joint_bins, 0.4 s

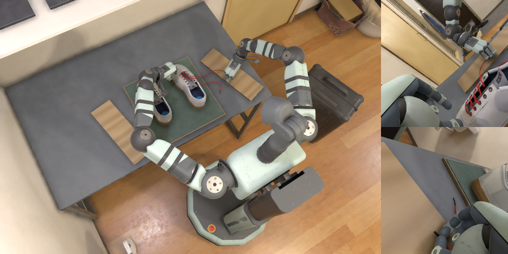R joints 109 29 21 71 0 -61 -125, 511 -234 767, 0 0 -100, -34 94 0, 0, tips 14 34 90, 16 45 91, 6 37 57, -8 34 51. L joints 106 33 68 74 24 -37 -95, 596 63 928, 5 -29 -95, -27 92 -30, 9, tips 13 -24 104, 13 -55 105, 5 -37 63, -8 -34 56. Torso joints 640. Base. Camera -35 455 2260, 26 -23 -94, -52 -85 6

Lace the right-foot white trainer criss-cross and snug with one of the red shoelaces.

134 129 128 133 129 127 131 2 128 128 128 128 128 128 128 128 126 128 128 126 127 133 131 132 127 130 132 30 128 128 128 128 128 128 128 128 128 128 128 128 128 128 128 128
